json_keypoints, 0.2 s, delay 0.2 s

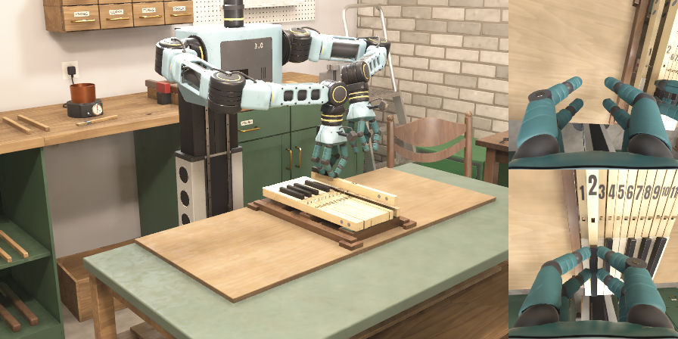R 438 38 116, 1 -5 -100, 0 -100 5, 4, tips 18 -9 130, 19 11 131, -19 11 130, -19 -9 130. L 425 196 153, 31 -10 -95, 15 -98 16, 30, tips 19 23 131, 19 -23 131, -19 -23 131, -19 23 131. Base. Camera 1696 -1213 652, -76 59 -29, 62 78 -2
{"right": {"points": [436.4, 44.0, 235.6, 438.1, 50.5, 115.1, 438.1, 26.4, 116.3], "thumb": [18.4, -9.4, 130.2], "index": [18.6, 10.8, 131.4], "middle": [-18.6, 11.0, 130.3], "ring": [-18.6, -9.3, 130.2]}, "left": {"points": [388.2, 208.9, 266.4, 429.0, 172.0, 156.9, 421.4, 220.6, 149.0], "thumb": [18.5, 22.9, 131.3], "index": [18.6, -23.1, 131.3], "middle": [-18.6, -23.0, 130.9], "ring": [-18.6, 22.8, 131.5]}, "base": [0.0, 0.0, 0.000]}

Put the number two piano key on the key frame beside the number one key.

{"right": {"points": [432.1, 43.6, 227.5, 437.1, 48.1, 107.3, 437.1, 28.1, 108.2], "thumb": [18.4, 14.6, 116.1], "index": [18.6, -28.2, 102.6], "middle": [-18.6, -24.9, 104.3], "ring": [-18.6, 26.1, 104.7]}, "left": {"points": [388.2, 208.8, 266.5, 429.0, 172.0, 156.9, 421.4, 220.6, 149.1], "index": [18.6, -23.2, 131.2], "middle": [-18.6, -22.9, 131.7], "ring": [-18.6, 22.9, 131.4]}, "base": [0.0, 0.2, 0.000]}
